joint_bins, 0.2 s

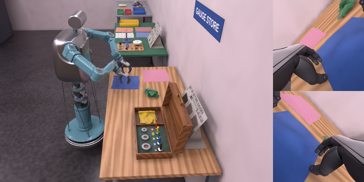R joints 65 31 -88 107 25 -75 79, 476 -86 61, 0 0 -100, 100 8 0, 40, tips 15 19 124, 24 74 125, 6 74 125. L joints 73 40 -99 111 27 -69 87, 474 145 55, 0 0 -100, -100 1 0, 40, tips 15 -19 124, 23 -74 126, 7 -74 126. Torso joints 379. Base. Camera 635 -1941 1143, -2 84 -53, 100 3 0

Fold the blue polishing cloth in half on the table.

118 127 126 118 117 134 135 107 128 128 128 128 128 128 128 128 128 119 124 127 119 119 132 133 107 128 128 128 128 128 128 128 128 128 128 128 128 128
